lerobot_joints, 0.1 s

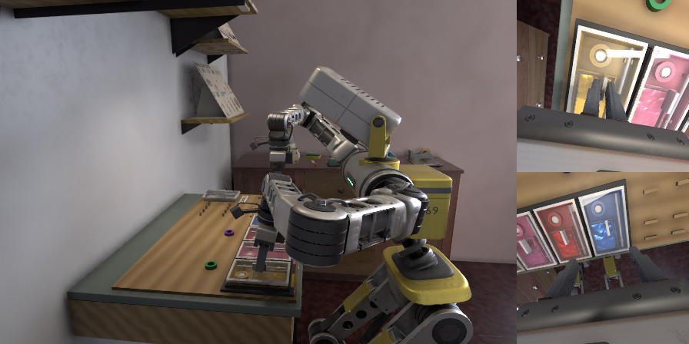R joints 135 46 -107 124 -56 87 76, 314 -155 171, 0 0 -100, -7 -100 0, 80. L joints 102 51 -96 133 -94 85 78, 356 157 54, 21 -1 -98, -7 -100 0, 10. Torso joints 275. Base. Camera 296 911 479, 8 -97 -24, -100 -8 -2
{"right_j1.pos": 135.2, "right_j2.pos": 46.3, "right_j3.pos": -107.5, "right_j4.pos": 123.9, "right_j5.pos": -56.0, "right_j6.pos": 87.4, "right_j7.pos": 75.9, "right_grip.pos": 72, "left_j1.pos": 102.0, "left_j2.pos": 51.0, "left_j3.pos": -96.1, "left_j4.pos": 132.7, "left_j5.pos": -93.9, "left_j6.pos": 84.7, "left_j7.pos": 78.0, "left_grip.pos": 9, "t1.pos": 275.3, "forward.pos": 0.0, "left.pos": 0.0, "turn_left.pos": 0.0}

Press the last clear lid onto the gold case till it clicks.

{"right_j1.pos": 135.3, "right_j2.pos": 46.2, "right_j3.pos": -107.4, "right_j4.pos": 123.9, "right_j5.pos": -55.9, "right_j6.pos": 87.4, "right_j7.pos": 75.9, "right_grip.pos": 72, "left_j1.pos": 102.0, "left_j2.pos": 51.0, "left_j3.pos": -96.1, "left_j4.pos": 132.8, "left_j5.pos": -94.1, "left_j6.pos": 84.7, "left_j7.pos": 78.1, "left_grip.pos": 26, "t1.pos": 275.4, "forward.pos": 0.0, "left.pos": -0.1, "turn_left.pos": 0.0}
